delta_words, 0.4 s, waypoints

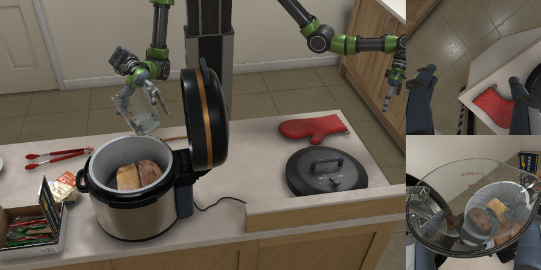R -231 791 1073, 7 39 -92, -90 42 12, 110, tips 0 -60 146, 12 69 146, -12 65 147. L 769 1004 1380, 6 100 -4, -59 0 -81, 126, tips 0 75 145, 12 -74 147, -12 -74 147. Camera 1179, -1 65 76, 100 2 0

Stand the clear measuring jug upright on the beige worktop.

R right 15 down 43 away 119 tipaway 5 ccw 15 tipleft 20 close 15t500537499i500474505m500460501 L right 0 tipaway 0
